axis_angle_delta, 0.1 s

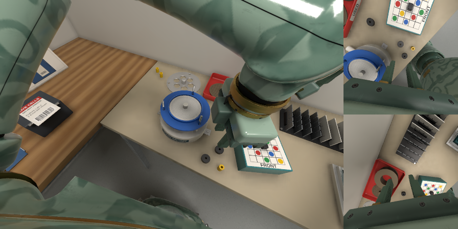R 585 -258 167, 1 1 -100, -84 -54 -1, 42. L 358 -52 140, 1 1 -100, -96 -26 -1, 30. Base. Head 17 56. Camera 206 21 406, 54 17 -83, 30 -95 0

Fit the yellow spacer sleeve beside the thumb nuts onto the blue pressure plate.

right position: 0.0 0.0 0.0
left position: -2.6 -3.0 -3.2; rotation: -0.67 -0.16 0.72 0.7
base: 0.0 0.0 0.0
